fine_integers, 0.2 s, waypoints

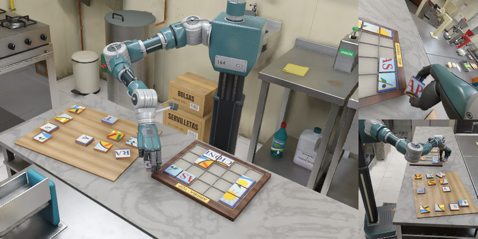R 590 -119 74, -1 -1 -100, 82 57 -1, 49, tips 15 15 124, 23 79 125, 6 80 125, -10 42 56, -22 41 51. Base. Camera 1572 273 897, -82 -26 -52, -34 94 6
58984,-11936,7430,-14625,-27789,135,4928,1501,1523,12438,2328,7943,12506,621,7958,12534,-1007,4216,5619,-2175,4142,5125,0,0,0

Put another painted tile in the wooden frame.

58205,-1157,6844,-21383,-23076,-48,3525,1626,2914,12236,2274,7181,12419,608,7309,12363,-960,4099,5732,-2106,4055,5191,-53,-33,-4
